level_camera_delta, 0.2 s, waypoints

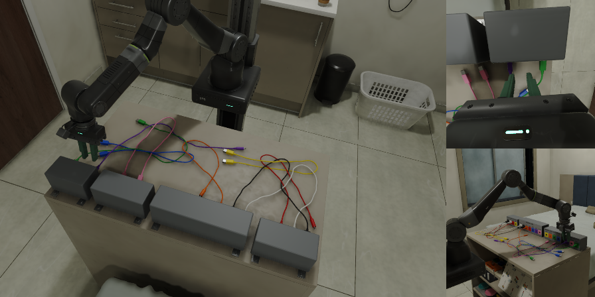R -379 815 684, -5 98 -17, -97 0 26, 25. Base. Camera 1739, 5 74 67, 100 -7 0

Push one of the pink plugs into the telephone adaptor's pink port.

R557500490500493500504 B500500500
